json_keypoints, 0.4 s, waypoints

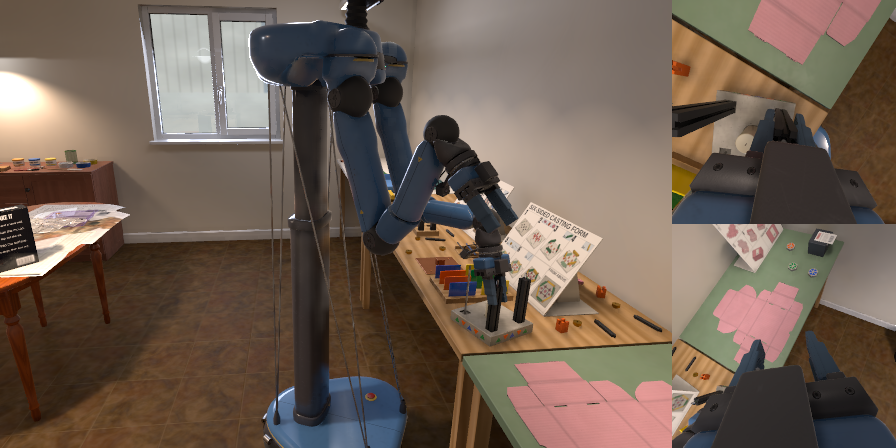R 463 -436 1257, 61 -35 -71, -50 -87 0, 60. L 498 -129 936, 24 -24 -94, -71 -70 0, 28. Base. Camera 413 -1328 1523, -30 90 -31, 95 32 1
{"right": {"points": [389.3, -394.1, 1342.5, 482.7, -401.6, 1257.6, 442.6, -470.8, 1257.3]}, "left": {"points": [468.9, -99.8, 1048.4, 480.9, -146.0, 935.7, 514.9, -112.3, 935.7]}, "base": [0.0, 0.0, 0.000]}

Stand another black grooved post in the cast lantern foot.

{"right": {"points": [390.0, -394.1, 1342.4, 483.3, -401.6, 1257.4, 443.3, -470.8, 1257.1]}, "left": {"points": [468.8, -99.6, 1047.0, 475.2, -151.5, 934.3, 520.5, -106.6, 934.3]}, "base": [0.1, 0.0, 0.000]}
